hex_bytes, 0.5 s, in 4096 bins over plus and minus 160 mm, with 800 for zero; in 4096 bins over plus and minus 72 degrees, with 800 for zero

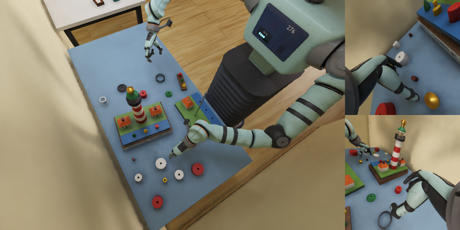R -57 617 579, 33 90 -29, -66 0 -75, 41, tips 12 3 98, 12 76 99, 5 36 62. L 60 773 133, 0 100 0, 76 0 65, 56, tips 13 8 104, 13 -86 105, 5 -37 62. Base. Camera 819, 4 92 39, 100 -5 0

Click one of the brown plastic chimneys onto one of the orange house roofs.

8008008008008008007E88008008008008008008008008008437FB94A800800800C2B80070F8028018F2805800800800800800800
